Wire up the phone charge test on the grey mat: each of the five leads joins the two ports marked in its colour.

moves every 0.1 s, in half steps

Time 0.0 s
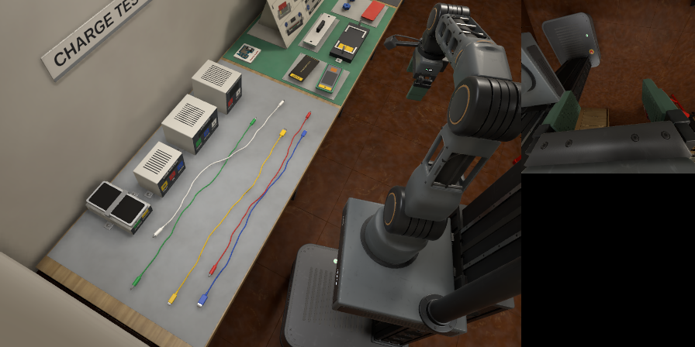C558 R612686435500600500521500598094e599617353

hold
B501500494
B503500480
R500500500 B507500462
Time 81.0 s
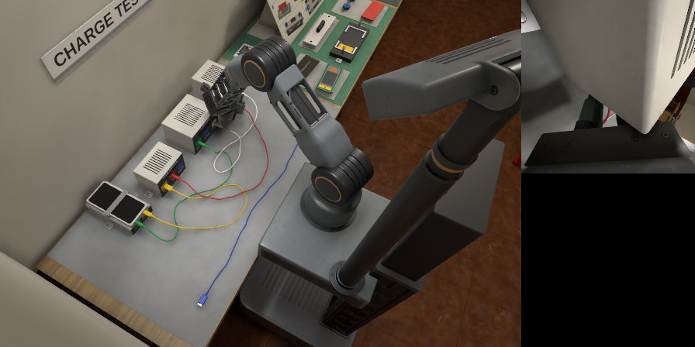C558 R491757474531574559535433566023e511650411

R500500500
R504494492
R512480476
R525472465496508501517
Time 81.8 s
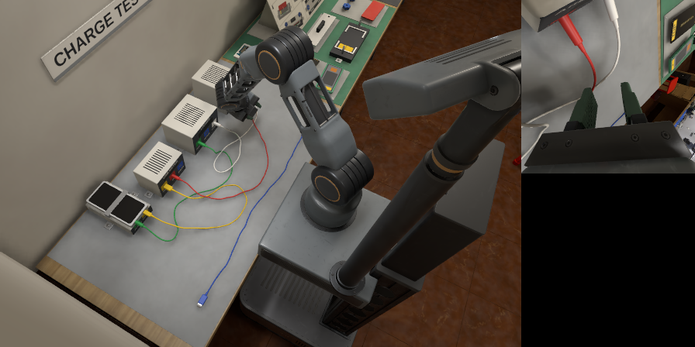C558 R506750462539583540559444558040e519640407

R561498475481554518500
R560498478484554521500
R560500478487552522500
R561500479489552521500
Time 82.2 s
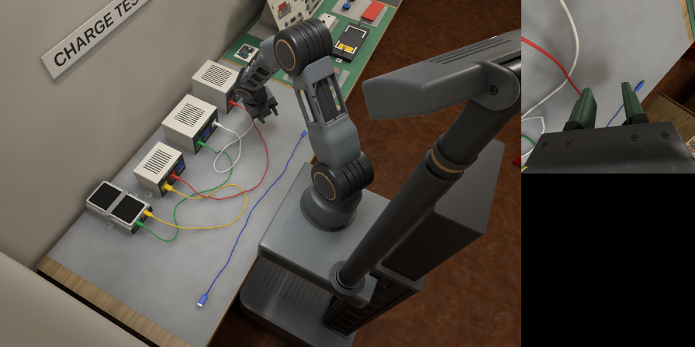C558 R517750458537591517583459537040e528636409

R559502482491552522500
R558504483494552524500
R557506481496552525500
R558510483500552523500
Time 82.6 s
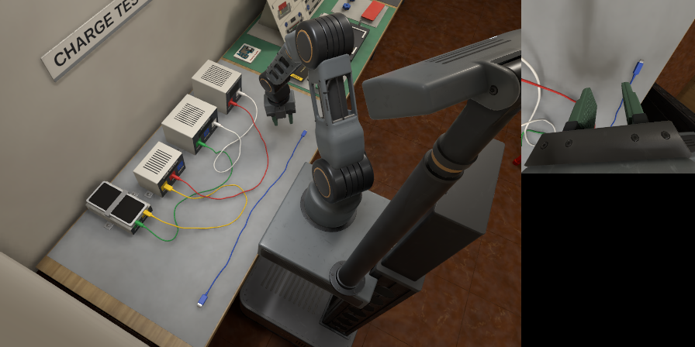C558 R532751453520598499598480497040e539632410

R556514485502552523500
R555518486505550524500
R551522487507548523500
R545524489504540518500
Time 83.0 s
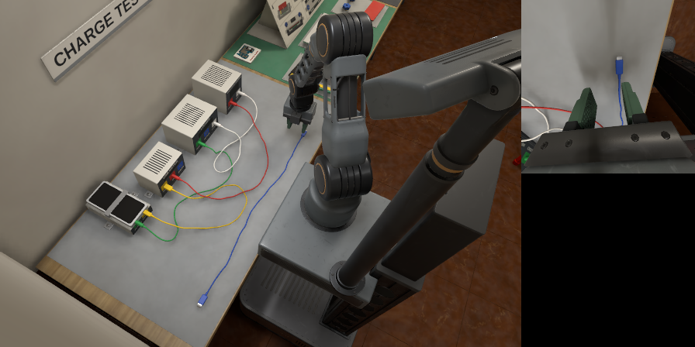C558 R543756449502600499591497459040e549631411

R535524491504522509500
R521518494501508504500
R507508497
R502502499
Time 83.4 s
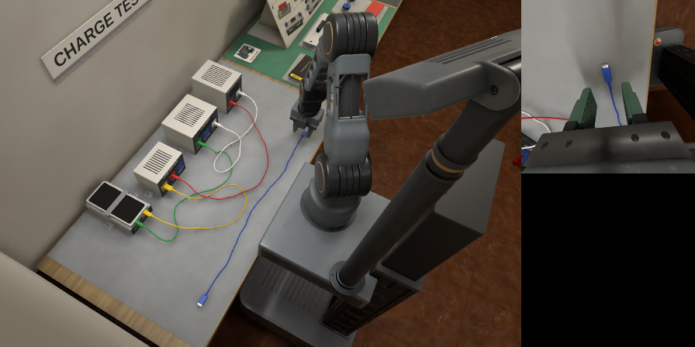C558 R547759448499600500588500453040e552632413

hold
hold
R500520500500500500482
R499540498
R502542499
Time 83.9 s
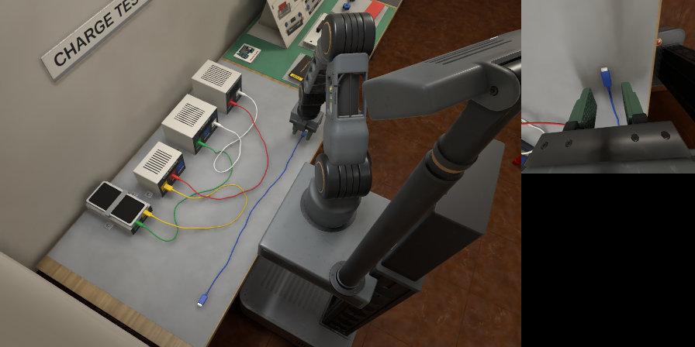C558 R547763448499600500588500453040e552635417

R502530499
R500516500
hold
hold
